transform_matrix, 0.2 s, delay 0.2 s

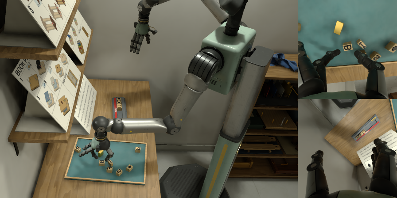R 545 2 426, 0 0 -100, 0 100 0, 126, tips 0 -75 145, 23 74 147, 0 74 147, -23 74 147. L 383 567 64, 0 0 -100, -94 -34 0, 35, tips 0 27 145, 23 -102 129, 0 -26 146, -23 -102 129. Base. Camera -262 1307 1205, 38 -70 -61, -84 -54 9
right matrix: -1.000 0.001 -0.002 0.545 0.001 1.000 -0.002 0.002 0.002 -0.002 -1.000 0.426; gripper: 0.126; thumb: 0.000 -0.075 0.145; index: 0.023 0.074 0.147; middle: 0.000 0.074 0.147; ring: -0.023 0.074 0.147
left matrix: 0.343 -0.940 -0.001 0.383 -0.940 -0.343 -0.005 0.567 0.004 0.002 -1.000 0.064; gripper: 0.035; thumb: 0.000 0.027 0.145; index: 0.023 -0.102 0.129; middle: 0.000 -0.026 0.146; ring: -0.023 -0.102 0.129
base: 0.000 0.000 0.000

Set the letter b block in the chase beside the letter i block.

right matrix: -1.000 0.001 -0.003 0.545 0.001 1.000 -0.002 0.002 0.003 -0.002 -1.000 0.426
left matrix: 0.336 -0.942 -0.001 0.385 -0.942 -0.336 -0.004 0.565 0.004 0.002 -1.000 0.040; gripper: 0.027; thumb: 0.000 0.024 0.145; middle: 0.000 -0.021 0.146
